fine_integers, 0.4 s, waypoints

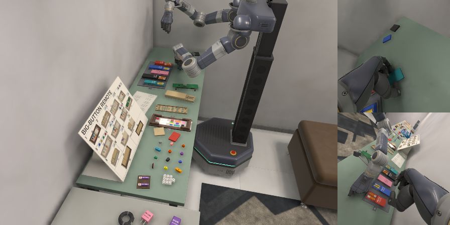R 532 -105 261, 0 0 -100, -1 100 0, 8, tips 17 31 107, 18 63 108, 6 44 74, -10 40 66, -21 39 60. L 426 -91 0, 0 -2 -100, -4 100 -2, 19, tips 17 -23 107, 17 -69 108, 6 -43 72, -10 -41 64, -21 -39 58. Base. Camera 224 1564 915, 13 -76 -63, -98 -19 3
53241,-10473,26077,138,-31368,-60,766,1717,3074,10657,1767,6298,10807,642,4382,7433,-995,3978,6578,-2145,3893,5954,42595,-9126,35,595,-31394,340,1852,1699,-2270,10650,1746,-6918,10751,638,-4326,7225,-962,-4052,6402,-2103,-3921,5784,0,0,0

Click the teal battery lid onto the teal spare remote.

53233,-10470,26078,137,-31367,-46,753,1724,3049,10694,1738,6304,10799,637,4384,7397,-1001,3984,6549,-2120,3898,5980,42591,-9201,-11,593,-31393,344,337,1686,-2611,10548,1711,-6576,10667,639,-4330,6770,-962,-4052,6102,-2082,-4023,5441,-4,5,-2
